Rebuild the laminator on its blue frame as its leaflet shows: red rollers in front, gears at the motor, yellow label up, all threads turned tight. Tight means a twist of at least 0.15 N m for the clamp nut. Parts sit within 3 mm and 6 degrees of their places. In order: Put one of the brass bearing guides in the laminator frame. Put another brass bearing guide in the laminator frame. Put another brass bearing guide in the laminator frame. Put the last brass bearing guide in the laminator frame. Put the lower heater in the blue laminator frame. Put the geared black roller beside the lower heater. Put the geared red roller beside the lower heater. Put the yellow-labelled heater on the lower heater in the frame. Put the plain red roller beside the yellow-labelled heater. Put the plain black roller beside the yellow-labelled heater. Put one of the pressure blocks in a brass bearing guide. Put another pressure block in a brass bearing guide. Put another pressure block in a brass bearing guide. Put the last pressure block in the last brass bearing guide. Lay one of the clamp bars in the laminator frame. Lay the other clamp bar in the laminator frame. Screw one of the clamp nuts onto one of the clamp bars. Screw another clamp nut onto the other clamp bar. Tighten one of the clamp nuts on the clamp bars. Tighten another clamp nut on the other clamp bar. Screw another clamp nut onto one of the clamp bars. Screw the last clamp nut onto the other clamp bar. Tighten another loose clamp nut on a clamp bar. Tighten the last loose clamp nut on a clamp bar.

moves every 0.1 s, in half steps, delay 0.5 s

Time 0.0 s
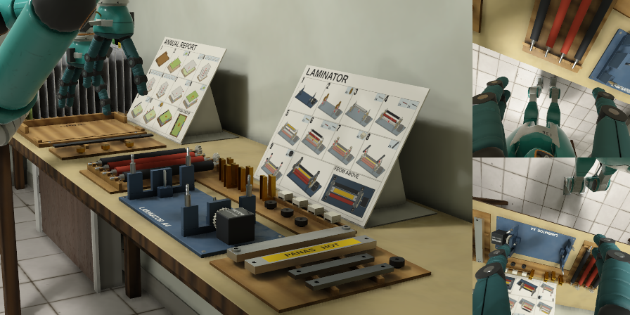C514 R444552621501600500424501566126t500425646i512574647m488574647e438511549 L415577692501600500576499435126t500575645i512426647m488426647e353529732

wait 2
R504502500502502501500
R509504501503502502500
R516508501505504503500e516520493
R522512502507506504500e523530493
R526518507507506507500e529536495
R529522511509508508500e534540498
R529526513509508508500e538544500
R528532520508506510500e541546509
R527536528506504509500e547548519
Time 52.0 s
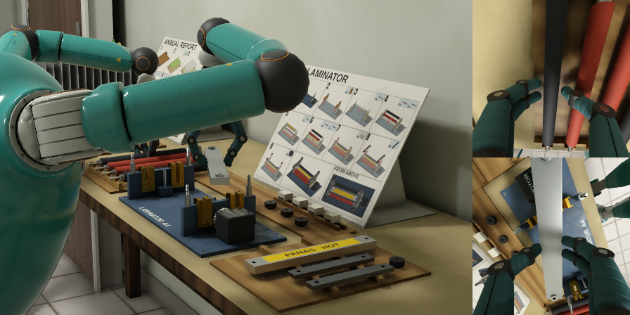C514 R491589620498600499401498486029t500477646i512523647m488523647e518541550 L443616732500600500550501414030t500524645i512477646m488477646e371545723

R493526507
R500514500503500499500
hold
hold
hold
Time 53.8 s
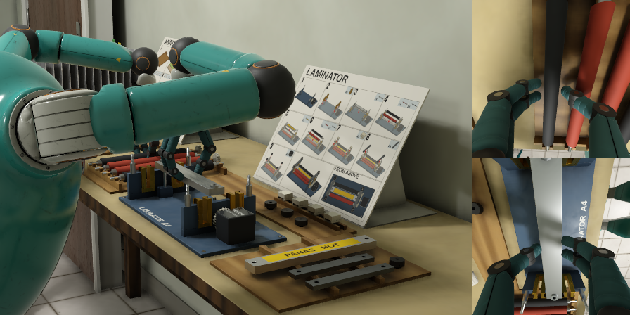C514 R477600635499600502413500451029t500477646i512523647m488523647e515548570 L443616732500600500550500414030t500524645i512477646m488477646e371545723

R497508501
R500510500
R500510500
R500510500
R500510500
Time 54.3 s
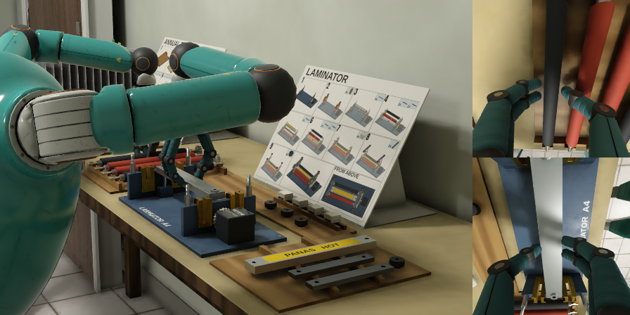C514 R478602635499600502413500451029t500477646i512523647m488523647e515550569 L443616732500600500550500414030t500524645i512477646m488477646e371545723

R500510500
R500510500
R500508500
R500508500
R500510500
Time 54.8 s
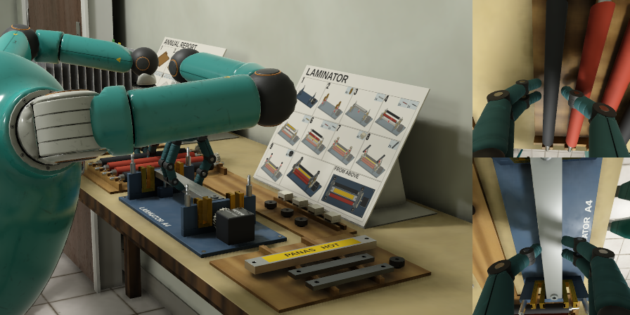C514 R477605636499600503413500451029t500477646i512523647m488523647e515551570 L443616732500600500550500414030t500524645i512477646m488477646e371545723

R500510500e500500500
R498508499e500498500
R500508500e500502500
R500508500e500504500
R500498500
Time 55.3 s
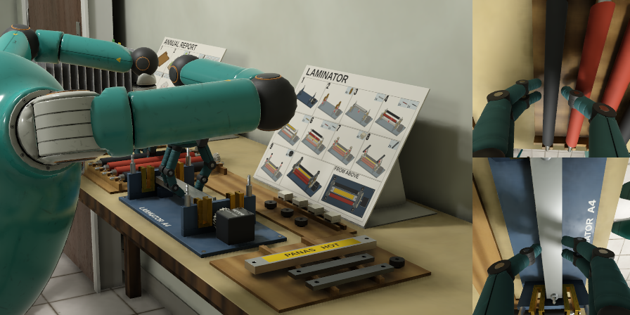C514 R478608636499600502413500451029t500477646i512523647m488523647e515553570 L443616732500600500550500414030t500524645i512477646m488477646e371545723

hold
hold
hold
hold
hold
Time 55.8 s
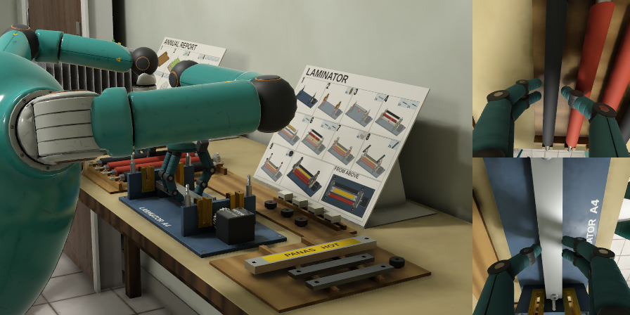C514 R477610636499600503413500451029t500477646i512523646m488523646e515554570 L443616732500600500550500414030t500524645i512477646m488477646e371545723

Ri500492498 Lt500499500
R500500500t500505499i500496499m500496499 Lt500495500i500504500m500505500
Rt500499500i500501500m500501500
Rt500498500i500502500m500502500 Lt500495500
Rt500497500i500503500m500503500 Lt500496500i500504500m500505500
Rt500496500i500504500m500504500 Lt500500499i500504501m500500501
Rt500494500i500505500m500505500 Lt500498499i500499500m500501499
Lt500491496i500505498m500507497
Rm500502500 Lt500484494i500510496m500512495
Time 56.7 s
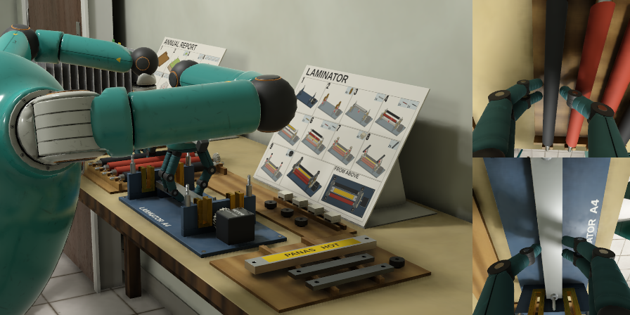C514 R477610636499600503413500451031t500475646i512524647m488524647e515554570 L443616732500600500550500414023t500520646i512480646m488481646e371545723

Lt500482493i500512495m500514495
Li500513495
R500490500 L500490500
R500476500 L500474500i500512496
R502452497 L500448500
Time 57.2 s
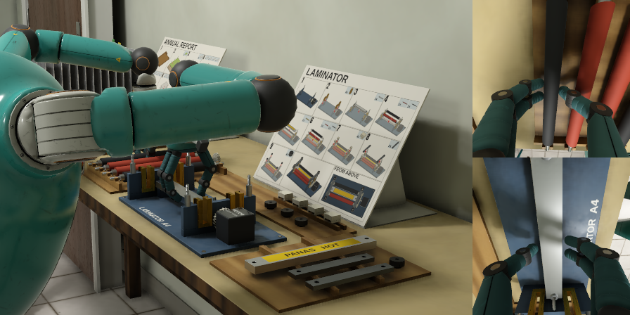C514 R477610636499600502413500451043t500469646i512530647m488530647e515554570 L443616732500600500550500414020t500519645i512482646m488482646e371545723

R503428495 L500422500
R517422480499512502500 L506408487499508502500
R537430455497528501500 L513406468497518505500
R554454435497540501500 L525422445495528509500t500485494i500511496m500513496
R563480424499546502500e517482405 L538446423493536512500
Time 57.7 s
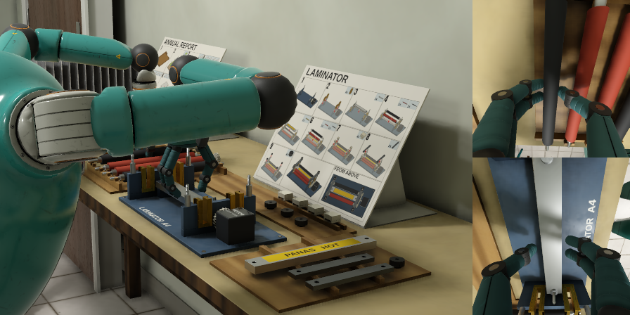C514 R478607635499600502413500451044t500468646i512530647m488530647e515552570 L443612732500600500550500414018t500517645i512482646m488482646e371545723

R564500420499548502500 L544470410490542513500
R563510421498548499500 L545486404488546512500e579502497
R560514426497548501500 L544496402486548510500e581506494
R559514428497550501500 L545498404486548510500e585508489
R557512430497550501500 L545498404484548511500t500486494e591506481
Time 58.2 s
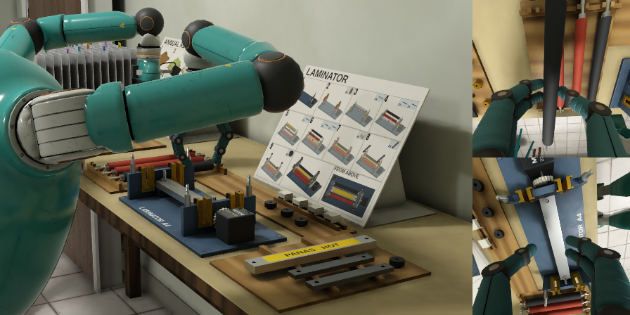C514 R488590622499600502403499476044t500468646i512530647m488530647e518543553 L449589721494600497533499405018t500517645i512482646m488482646e378541722

R557512430498550499500 L545498404482548510500t500486495m500512495e586496475
R557512430498548499500 L544500405479548508500e581484468
R557514430498548499500 L544500405479548508500e580484462
R560514426500550500500 L544500405479546508500m500512496e581488456
R562512426500550500500 L545496404476546504500e583492450
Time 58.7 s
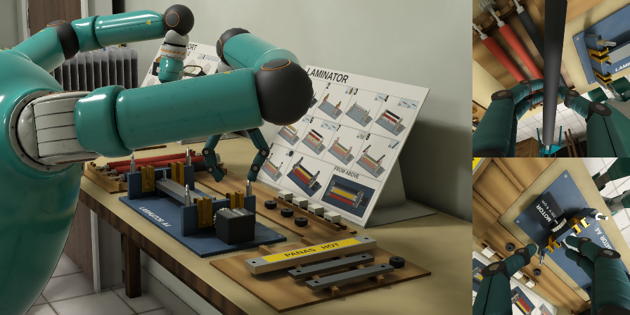C514 R505593602499600501403499523044t500468646i512530647m488530647e518543528 L461588694481598490489488401018t500517645i512482646m488482646e402543720

R563514424498548499500 L547498402476544504500e580504446
R564514422498546499500 L545502404476542504500e581502437
R560516429498540499500 L545506404476538504500e574502433
R546524441498532499500 L543514407477534502500t500487495i500510496m500512496e566512435
R529526464500522500500 L536530423480528502500
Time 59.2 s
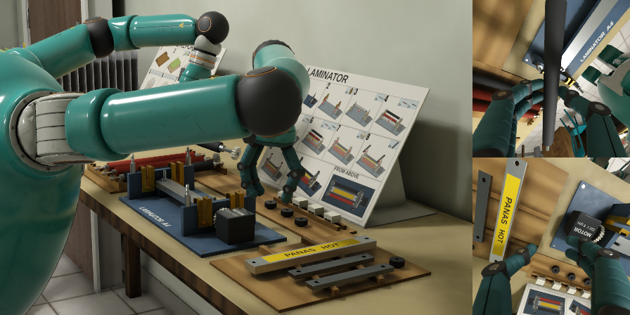C514 R519596584500600501421499561044t500468646i512530647m488530647e513543511 L472588671469594483453469417018t500518645i512482646m488482646e420540712

R512526484500510500500 L524544449486520501500
R502520497 L514548473491512499500
L504538490
L501520498
L500508500
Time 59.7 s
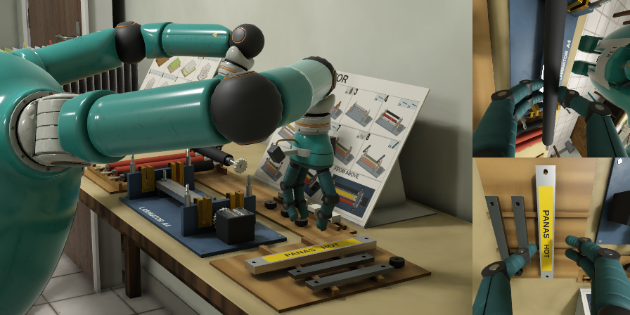C514 R535602565500600500449500586044t500468646i512530647m488530647e505543497 L485591643457587477428452450018t500517645i512482646m488482646e444543692

L500500500
R499500502500502500500
hold
hold
hold
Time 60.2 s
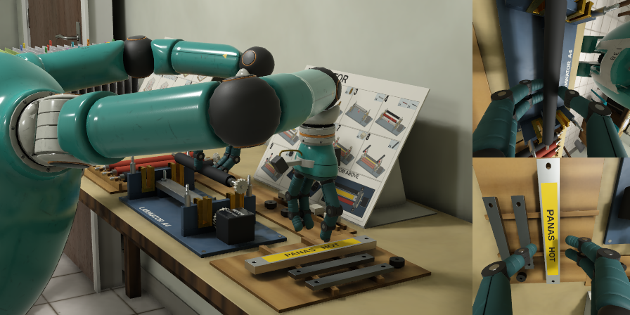C514 R535605565500600500450500587044t500468646i512530647m488530647e505543497 L486600639456587475425450456018t500517645i512482646m488482646e447549689

hold
L499502502502500501500
L498506503
L499508502503500499500
L502508501
L500508500
L500508500499500502500
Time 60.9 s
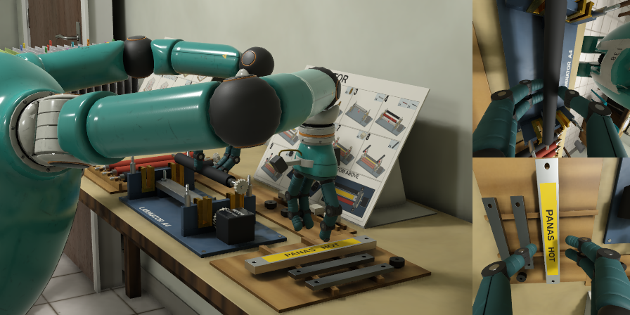C514 R535604565500600500451500587044t500468646i512530647m488530647e505543497 L486600640456587476425450456018t500517645i512482646m488482646e447549689

L500508500497500505500
L502510501496500507500
L502512501496500507500
L500510500496502507500
L500510500495500509500
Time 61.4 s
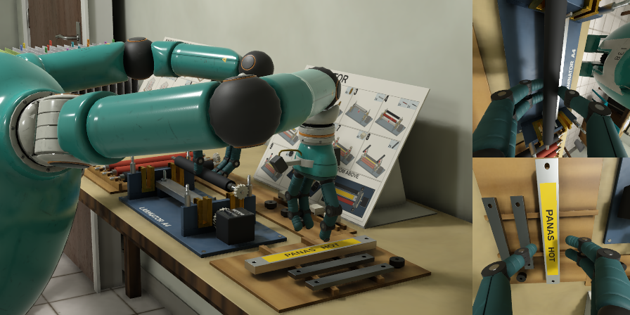C514 R535604565500600500451500587044t500468646i512530647m488530647e505543497 L486602640456587477425450456018t500517645i512482646m488482646e447550689

L502510501495500509500
L502512501497500508500
L502512501497500508500
L502510501495500509500
L502510501494500510500
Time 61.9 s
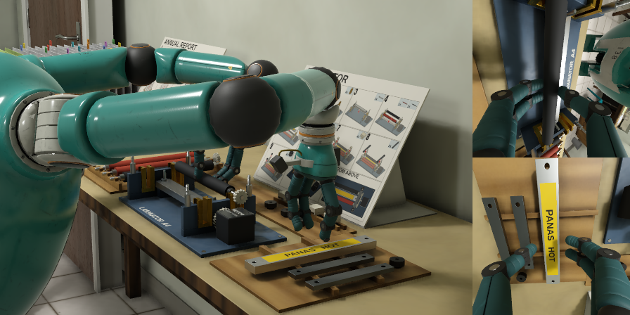C514 R535604565500600500451500587044t500468646i512530647m488530647e505543497 L486605640451583474428444458018t500517645i512482646m488482646e448553688

L500510500494500510500
L500512500495500509500e508508486
L503512499495500509500e509506482
L503510499495500509500e512508481
L502512501497500508500e507508485
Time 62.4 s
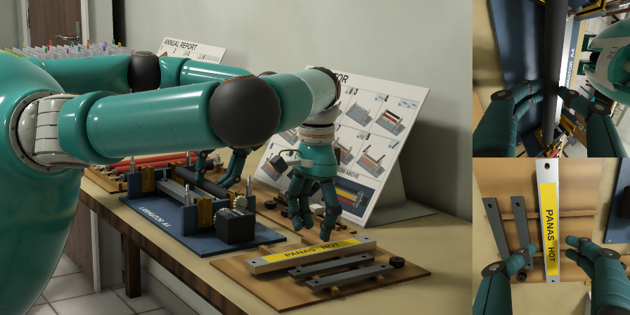C514 R535604565500600500451500587044t500468646i512530647m488530647e505543497 L486608640444578470433437461018t500517645i512482646m488482646e450557685

L502510501e505504491
L500510500e502500497
L500510500e501500498
L500510500e501502498
L500510500e501506498
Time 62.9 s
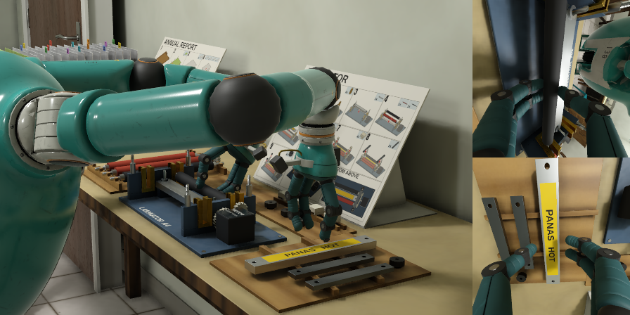C514 R535605565500600500451500587044t500468646i512530647m488530647e505543497 L486612640437570466440429464018t500517645i512482646m488482646e452560681

L500510500e501506498
L500498500
hold
hold
hold
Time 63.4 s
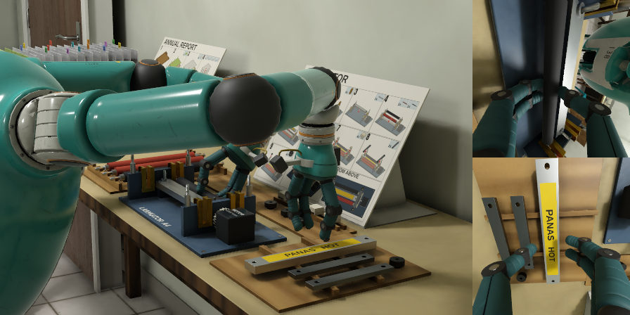C514 R535604565500600500451500587044t500468646i512530647m488530647e505543497 L486614640437570466440429464018t500518645i512482646m488482646e453561680

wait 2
L500500500t500492497i500506498m500507497
L500500500499500502500t500499500i500501500m500501500
Lt500501500i500499500m500499500
Lt500503500i500498500m500498500
Lt500504500i500497500m500497500
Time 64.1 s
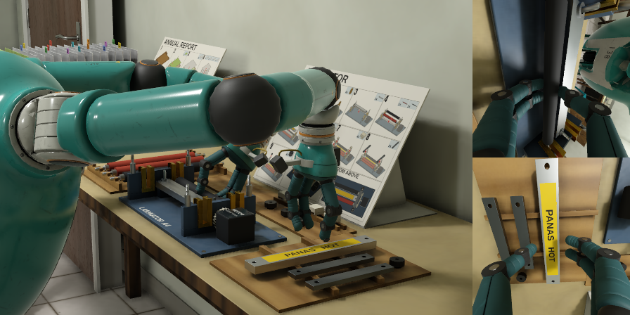C514 R535605565500600500451500587044t500468646i512530647m488530647e505543497 L486614640437570466440429464018t500518645i512482646m488482646e453561680

hold
hold
Lt500502500
L503496502t500502500m500499500
L509484505t500502500
L515466509i500499500
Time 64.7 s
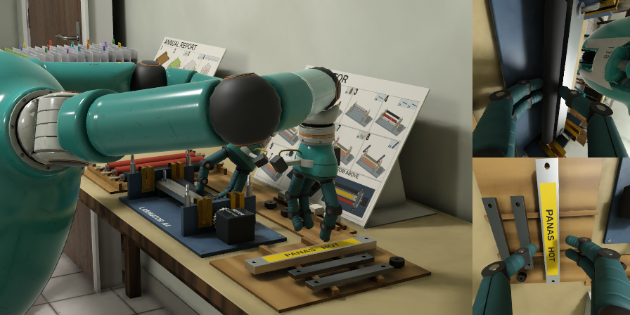C514 R535604565500600500451500587044t500468646i512530647m488530647e505543497 L486614640437570466440428464025t500521645i512478646m488478647e453561680

L524448515e510464476
L530436521503498499500e512442465
L521428541517486496500e499430494
L506430563532472494500e477422533
L484448575539464494500e455426566
L468468579539462494500
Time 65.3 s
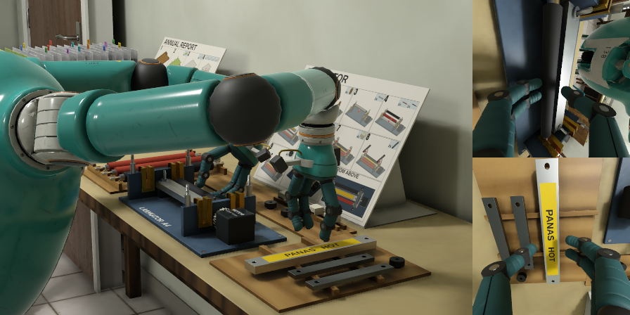C514 R535605565500600500451500587044t500468646i512530647m488530647e505543497 L489609642437570466440428464030t500524645i512477646m488477647e454557677

L459484578537460493500
L457494574537458490500
L454498570535456489500
L454498568532456489500e419456556
L455500569529454487500e418460548
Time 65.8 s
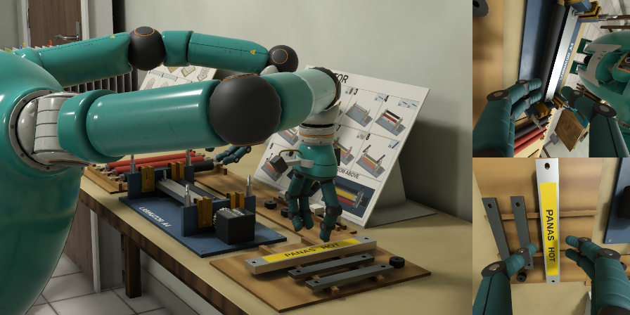C514 R535605565500600500451500587044t500468646i512530647m488530647e505543497 L491594654445578470446440441030t500524645i512477646m488477647e450541682

L455500569527454486500e416468545
L454500568526454485500e413484545
L454498568526452485500
L453502572524452484500
L452504574520452482500
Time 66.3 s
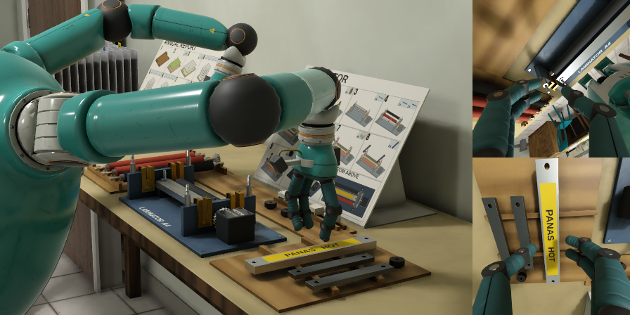C514 R535604565500600500451500587044t500468646i512530647m488530647e505543497 L480592675463591480474469409030t500524645i512477646m488477647e429528701

L451516576518452483500
L450532573515454483500
L465548553511464486500
L480554532506476490500e464514508
L492546514
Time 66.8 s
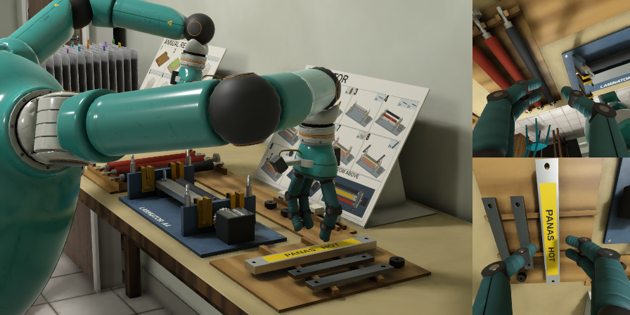C514 R535605565500600500451500587044t500468646i512530647m488530647e505543497 L468592694483598491515493401030t500524645i512477646m488477647e405523713

L498532503501498498500
L500518500
hold
L500500500
hold
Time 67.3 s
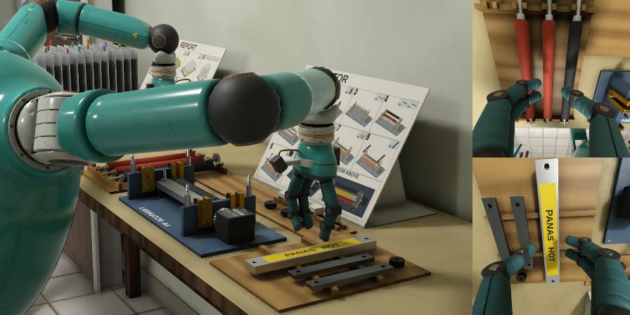C514 R535605565500600500451500587044t500468646i512530647m488530647e505543497 L457603710500600500550500413030t500524645i512477646m488477647e385528718

hold
L499512502
L497528501
L497538501
L498538499
L498530499
L500520500
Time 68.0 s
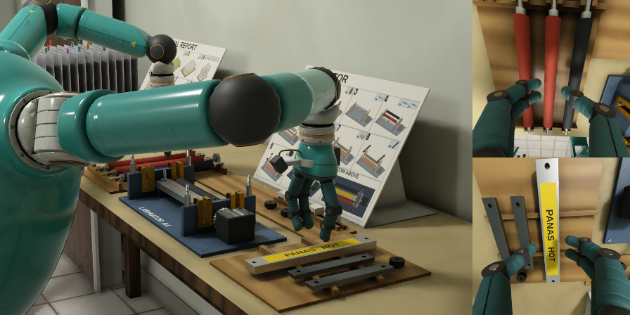C514 R535604565500600500451500587044t500468646i512530647m488530647e505543497 L457606710500600500550500413030t500524645i512477646m488477647e385529719

L500510500
hold
hold
R498514499 Lt500495500i500504501m500506500
R497528498
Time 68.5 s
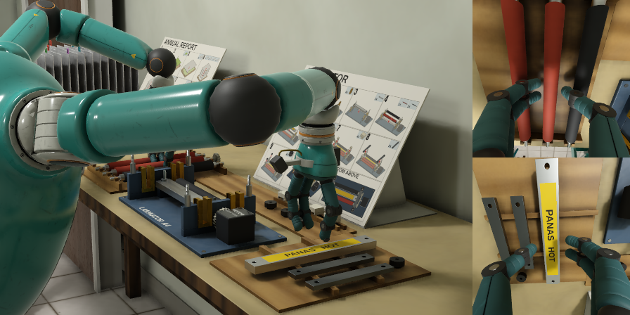C514 R535605565500600500451500587044t500468646i512530647m488530647e505543497 L456615710500600500550500413030t500524645i512477646m488477647e387531719

R499536497 Lt500495500i500504500m500506500
R501536498 Lt500496500i500505500m500501500
R500530500 Lt500496498i500504498m500504498
R498522499 Lt500490496i500508497m500509496
Lt500486494i500511496m500513495
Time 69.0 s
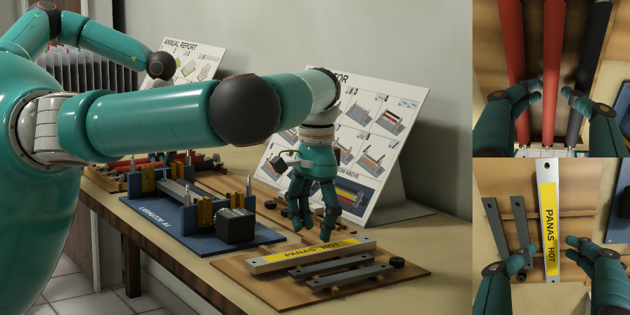C514 R535606565500600500451500587044t500468646i512530647m488530647e505543497 L456616710500600500550500413029t500524645i512477646m488478647e387531720

R500502500 L500496500
R500500500 L500484500t500485494i500511496m500512496
L501464498t500484494i500512496m500513496
L501438498
L500416496500502500500t500485494e485472491
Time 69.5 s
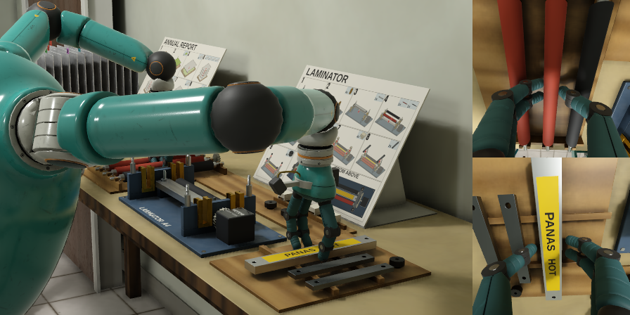C514 R535614564500600500451500587044t500468646i512530647m488530647e505545497 L456616710500600500550500413019t500519645i512482646m488482646e387531720

L502408478502514497500
L506412457507528493500t500486494i500511496
L509436433511540490500
L511462413512548488500t500487495i500510497m500512496
L513484407512550488500
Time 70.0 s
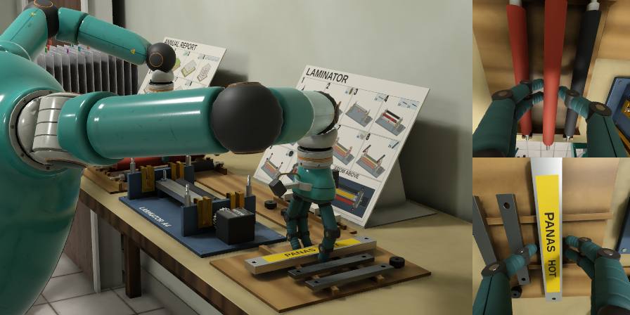C514 R535614564500600500451500587044t500468646i512530647m488530647e505545497 L456609710500600500550500413018t500518645i512482646m488482646e385530719

L513496410514550490500e531478488
L511502413515548491500e537474485
L510504415515548491500t500488495m500511496e542474481
L511504417517548492500
L511504417519548493500
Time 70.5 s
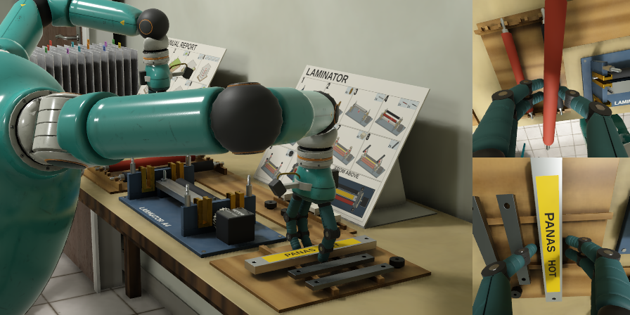C514 R535614564500600500451500587044t500468646i512530647m488530647e505546497 L459590696508600505523503403018t500518645i512482646m488482647e384523717

L512502416520548494500
L512504416520548494500e572470455
L513504414522548495500e577466444
L512504411524546496500e587480439
L513504407524544496500e593494433
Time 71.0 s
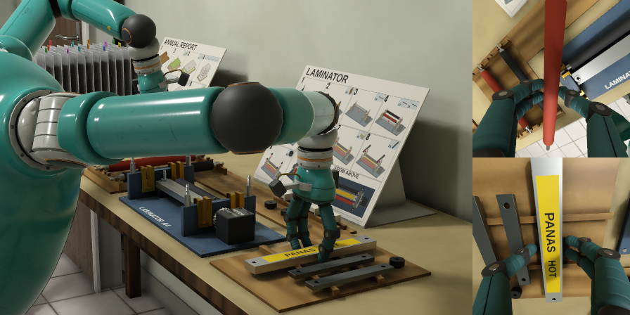C514 R535614564500600500451500587044t500468646i512530647m488530647e505546497 L462590673522597514478518404018t500518645i512482646m488482647e395517712

L514510405524542496500
L512522420523536498500
L508532441517528499500
L504534467509516501500
L502528489
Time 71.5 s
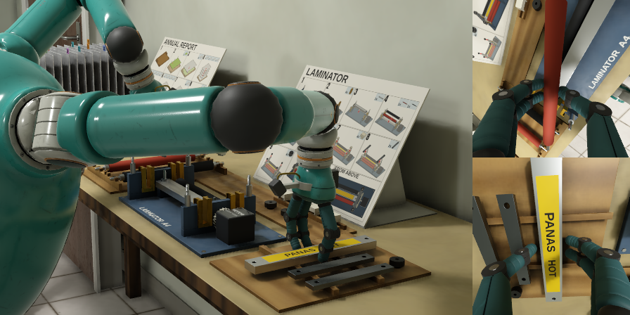C514 R535614564500600500451500587044t500468646i512530647m488530647e505545497 L466591649535591521441539429018t500518645i512482646m488483647e416509699

L500514500
hold
hold
hold
L500500500
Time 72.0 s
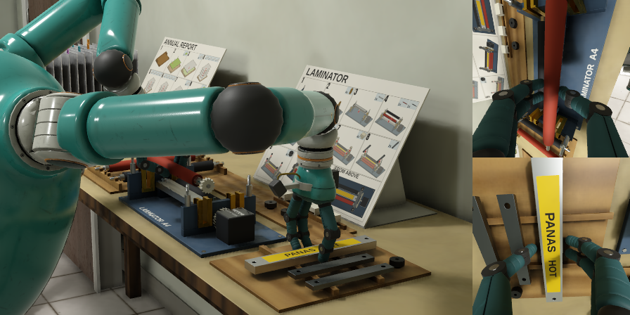C514 R535614564500600500451500587044t500468646i512530647m488530647e505545497 L469597630543587525425550457018t500518645i512483646m488483646e436510680

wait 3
L501500498
L501504498502500501500
L500508496503498502500
L500510496
L501508498
L500506500
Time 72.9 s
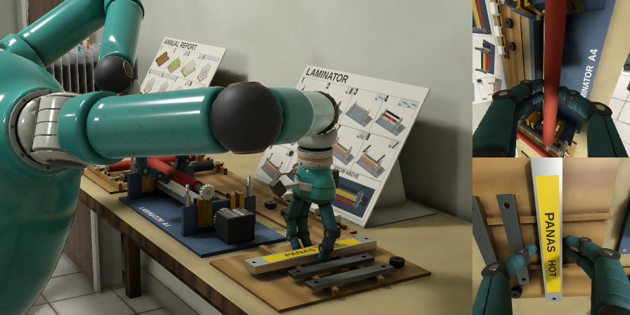C514 R535614564500600500451500587044t500468646i512530647m488530647e505545497 L469599630543587525425550457018t500518645i512483646m488483646e437512680

L500506500
L500508500501500498500
L500510500503500495500e507498485
L497510501503500495500
L498510499503500495500
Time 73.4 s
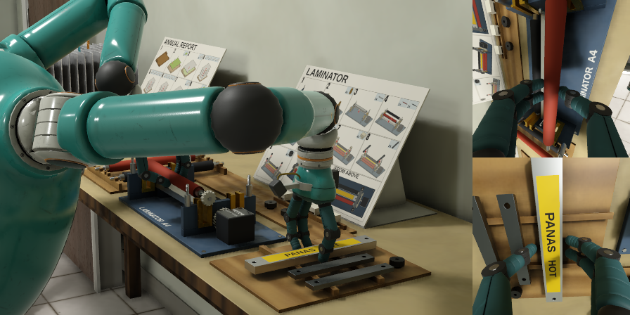C514 R535614564500600500451500587044t500468646i512530647m488530647e505545497 L470602630542587527424549457018t500518645i512483646m488483646e440513678

L500512500503500495500
L500512500504500493500
L500510500504500493500
L500510500503500495500
L500510500503500495500
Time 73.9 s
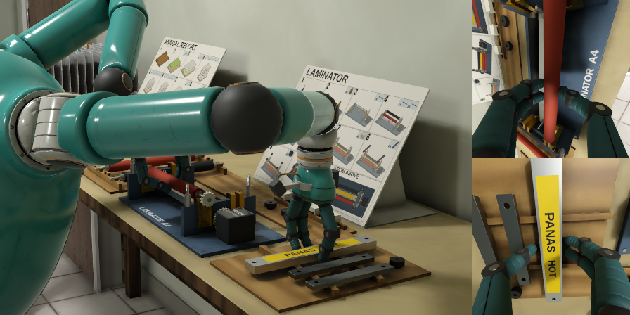C514 R535614564500600500451500587044t500468646i512530647m488530647e505546497 L469604630544585528426552458018t500518645i512483646m488483646e441514676

L500512500504500493500
L500510500504500493500
L500510500504500493500
L500512500504500493500t500486495
L500512500504500493500
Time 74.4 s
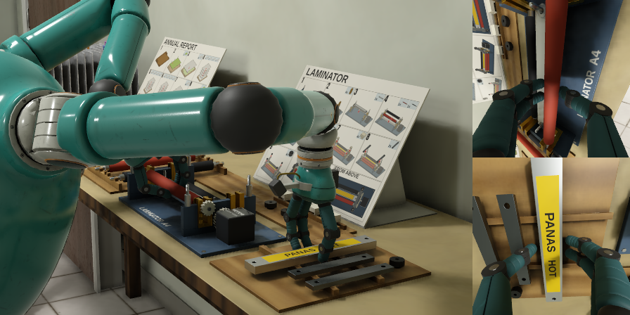C514 R535614564500600500451500587044t500468646i512530647m488530647e505546497 L469607630548582531429557460018t500519645i512483646m488483646e444516672

L500510500503500495500
L500510500
L500510500
L500510500
L500498500
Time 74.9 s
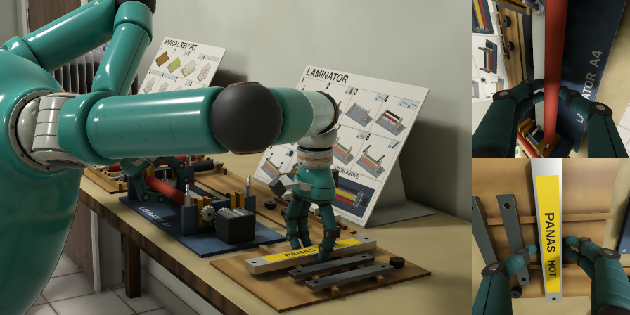C514 R535614564500600500451500587044t500468646i512530647m488530647e505546497 L469611630553578534432563462018t500519645i512483646m488483646e448519667

hold
hold
hold
hold
hold
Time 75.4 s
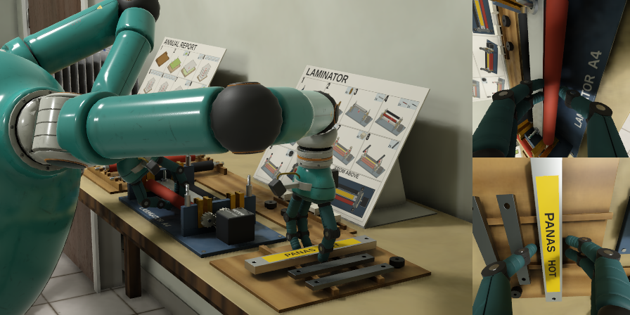C514 R535614564500600500451500587044t500468646i512530647m488530647e505545497 L469613630556575535434566463019t500519645i512483646m488483646e450521665

Rt500506500i500495500m500495500 L502500501t500491497i500506498m500506498
Lt500498500i500501500m500502500
Rt500506500i500495500m500495500 Lt500501500i500499500m500499500
Rt500506500i500495500m500495500 Lt500502500i500497500m500497500
Ri500495500m500495500 L500500500t500502499i500496500m500496500
Rt500506498i500496499m500496499 Lt500501499i500496500m500496500
Rt500513495i500492497m500492497 Li500497500m500497500
